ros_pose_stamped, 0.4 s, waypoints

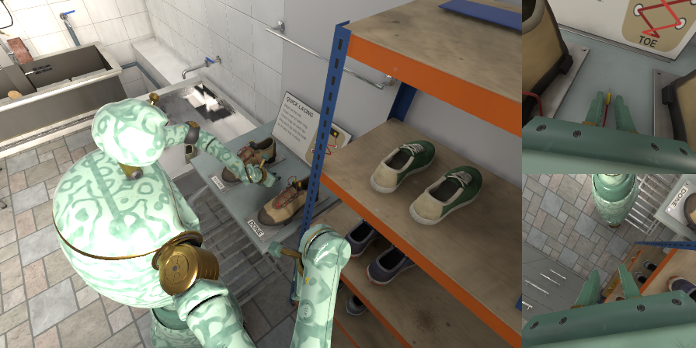R 236 -423 288, -12 12 -99, 71 71 -1, 34. L 574 69 18, 76 8 -64, 9 -100 -2, 21. Base. Camera 29 -574 974, 39 54 -74, 80 -60 -2
right_pose: {position: {x: 0.2357, y: -0.4230, z: 0.2883}, orientation: {x: -0.382, y: -0.920, z: -0.030, w: 0.080}}
right_gripper: {position: 0.0340}
left_pose: {position: {x: 0.5741, y: 0.0693, z: 0.0185}, orientation: {x: -0.905, y: -0.037, z: -0.422, w: 0.027}}
left_gripper: {position: 0.0209}
base: {forward: 0.0000, left: 0.0000, turn_left: 0.000}

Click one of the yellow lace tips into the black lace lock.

right_pose: {position: {x: 0.2358, y: -0.4220, z: 0.2883}, orientation: {x: -0.380, y: -0.921, z: -0.032, w: 0.081}}
left_pose: {position: {x: 0.5800, y: 0.0693, z: 0.0087}, orientation: {x: -0.905, y: -0.037, z: -0.422, w: 0.027}}
base: {forward: 0.0000, left: 0.0001, turn_left: 0.000}
